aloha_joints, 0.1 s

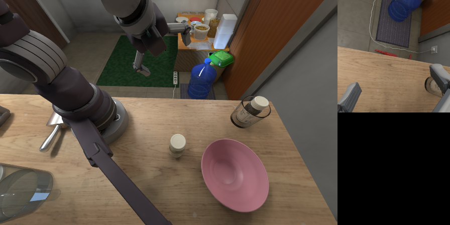R joints 49 -2 -21 123 -52 44 79, 197 -120 1023, 55 17 -81, 81 -33 48, 92. Camera 46 -290 1171, 35 38 -85, 73 -68 0
[0.859, -0.040, -0.366, 2.140, -0.913, 0.770, 1.380, 1.00]

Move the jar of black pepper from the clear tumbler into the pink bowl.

[0.787, 0.190, -0.363, 1.879, -0.730, 0.663, 1.081, 1.00]
